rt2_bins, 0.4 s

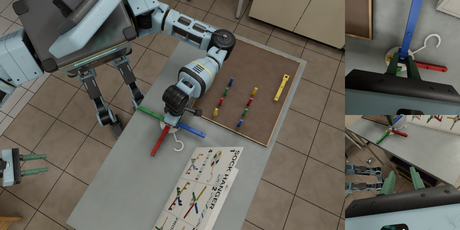R 458 -314 171, 11 81 -58, 99 -13 0, 37. L 484 190 51, 3 -2 -100, 60 -80 3, 21. Base. Camera 846 37 1058, -36 14 -92, 43 90 -4

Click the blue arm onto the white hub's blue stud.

0 128 128 128 128 128 128 169 129 129 121 131 128 126 254 128 128 128
